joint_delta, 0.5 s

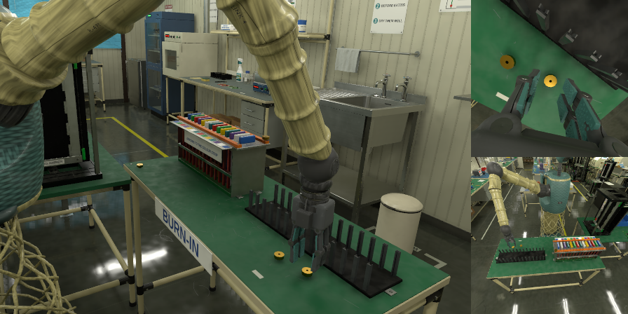R joints 149 53 -18 105 -58 -36 -5, 559 -663 54, 0 -1 -100, 15 -99 1, 42. Torso joints 670. Base. Camera -84 -1080 538, 65 69 -32, 73 -68 4

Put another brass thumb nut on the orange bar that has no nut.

R476505512493493512504500 T501 B500500500
